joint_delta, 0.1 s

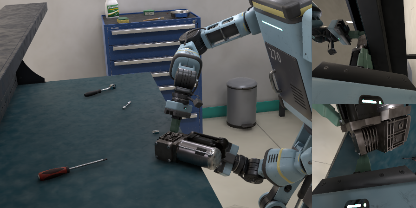R joints 85 32 -93 106 -129 60 -55, 474 -55 38, 31 29 -91, 62 66 42, 0. L joints 14 2 -49 68 35 63 17, 382 -6 0, 88 -21 43, 48 49 -73, 0. Torso joints 468. Base. Camera 712 1391 697, -12 -93 -34, -99 14 -5

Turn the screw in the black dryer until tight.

R500500500501499501502500 L497500502501500503498515 B500500500
